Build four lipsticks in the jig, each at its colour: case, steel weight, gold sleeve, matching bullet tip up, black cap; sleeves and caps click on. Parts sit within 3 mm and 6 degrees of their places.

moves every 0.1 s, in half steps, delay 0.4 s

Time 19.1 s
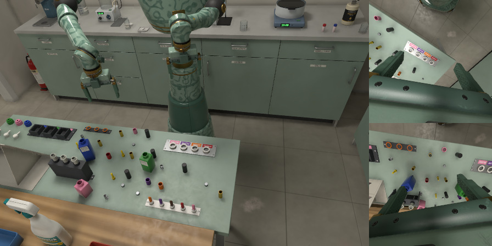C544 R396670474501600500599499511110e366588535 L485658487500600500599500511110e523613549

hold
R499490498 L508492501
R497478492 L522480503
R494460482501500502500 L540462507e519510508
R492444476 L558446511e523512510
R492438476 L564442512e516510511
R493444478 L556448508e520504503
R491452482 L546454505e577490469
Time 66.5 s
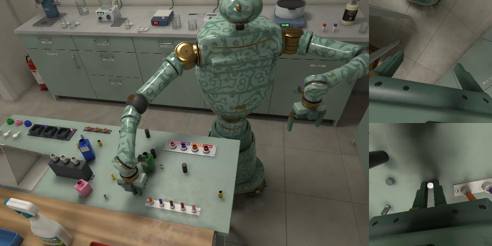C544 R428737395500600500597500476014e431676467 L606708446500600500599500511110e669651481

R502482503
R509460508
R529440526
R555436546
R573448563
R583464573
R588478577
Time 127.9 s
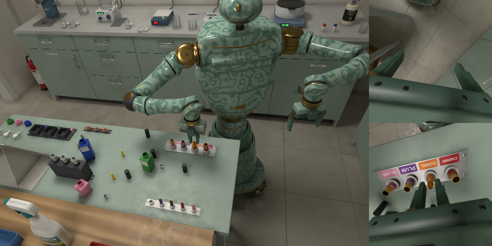C544 R490724449500600500597500476020e424680479 L606708446500600500599500512110e669651481

R479488398e528512467
R477494397e532514463
R479498396e536512461
R478500394e543514460
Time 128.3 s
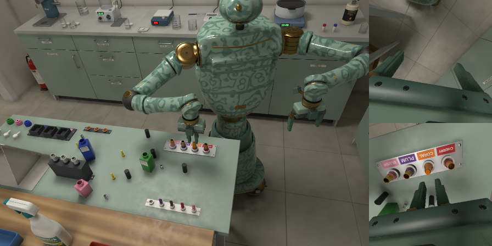C544 R488717442500600500597500476020e425676475 L606708446500600500599500512110e669651481

R478502394
R478504394
R478508394
R478510394e571512451
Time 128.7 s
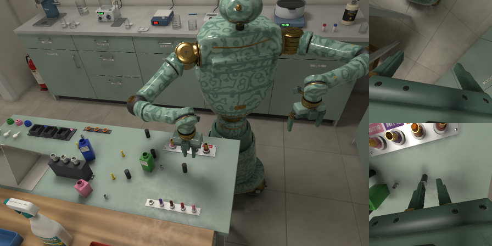C544 R484715420500600501597500476025e432678467 L606708446500600500599500511110e669651481

R479512398
R481518409
R482520423
R489524448
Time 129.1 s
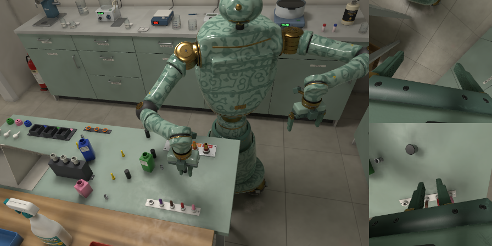C544 R480716398501600501597500476025e443680457 L606708446500600500599500511110e669651481

R493524470
R496516488
hold
hold
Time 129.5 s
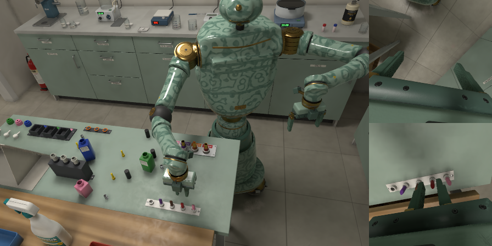C544 R477719381501600502597499476025e459679448 L606708446500600500599500511110e669651481

hold
R500518500
R500532500
R498530501
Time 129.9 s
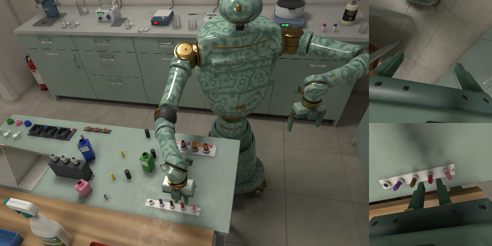C544 R476723375500600500597500476025e463678446 L606708446500600500599500511110e669651481

R500514500500500500484
R501504502
R501502502
hold
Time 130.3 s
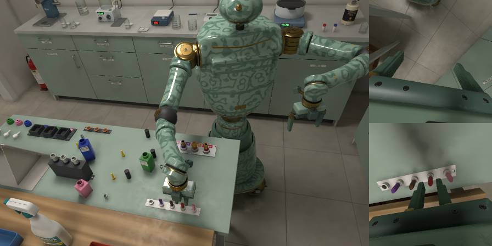C544 R476726375500600500597500476025e463679446 L606708446500600500599500512110e669651481

hold
hold
hold
R501482502
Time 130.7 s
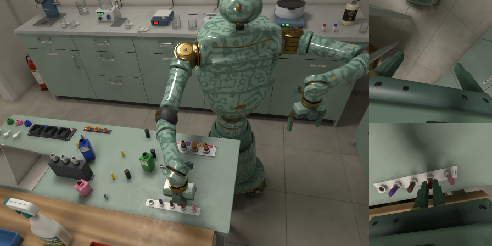C544 R476728375500600500597500476011e463680446 L606708446500600500599500512110e669651481

R502462506
R514446532
R525444564
R533454588500500500500
R538462597
R540470603
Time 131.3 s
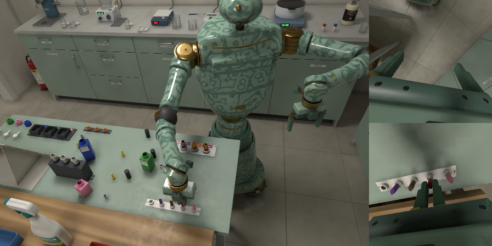C544 R476725376500600500597500476011e463679446 L606708446500600500599500511110e669651481

R541474604
R542478606
R542478606e458478524
R541480604e467480520
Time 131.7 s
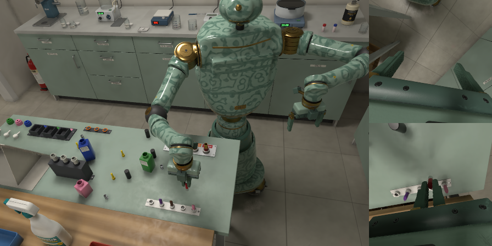C544 R482715391500600499597500476010e450681453 L606708446500600500599500511110e669651481

R541484604e474480515
R542488606e478480511
R541494604e486484508
R538504594e494496505
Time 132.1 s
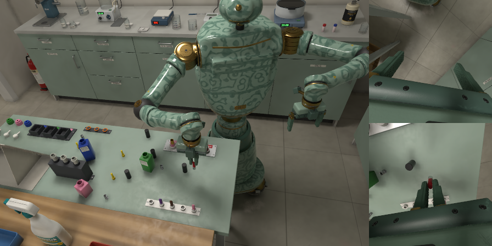C544 R490710412500600499597500476010e439677459 L606708446500600500599500512110e669651481

R533516580
R522526553
R512528529502500499500
R504518512
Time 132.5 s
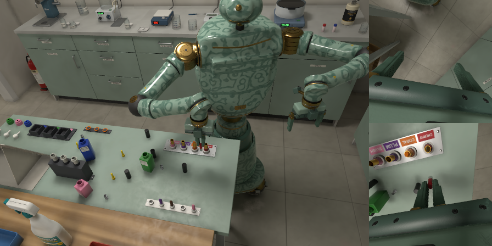C544 R498707434500600499597500476010e434673462 L606708446500600500599500511110e669651481

hold
hold
hold
R500488500502500499500
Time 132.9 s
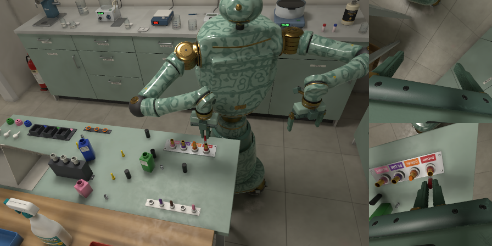C544 R502712445500600500597500476010e435675463 L606708446500600500599500511110e669651481

R500482500
R500494500504500499500
R500512500
R500514500
